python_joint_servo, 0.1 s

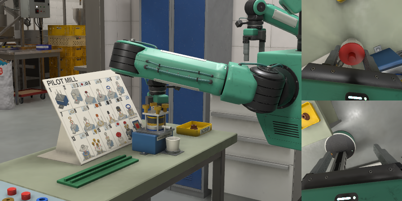R joints 123 60 -86 118 122 -110 65, 418 -284 304, -1 -1 -100, 0 -100 1, 110. L joints 106 36 -109 104 101 -78 -52, 572 151 58, 0 -1 -100, -90 44 0, 59. Torso joints 577. Camera -549 1366 440, 68 -71 -17, -72 -69 0
right.servo_j([2.153, 1.047, -1.500, 2.064, 2.126, -1.924, 1.127])
right.gripper.move(0.110)
left.servo_j([1.846, 0.633, -1.900, 1.809, 1.754, -1.356, -0.903])
left.gripper.move(0.059)
torso.move(0.577)

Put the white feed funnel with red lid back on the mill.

right.servo_j([2.153, 1.048, -1.500, 2.065, 2.126, -1.924, 1.128])
left.servo_j([1.888, 0.637, -1.867, 1.801, 1.801, -1.410, -0.863])
left.gripper.move(0.049)
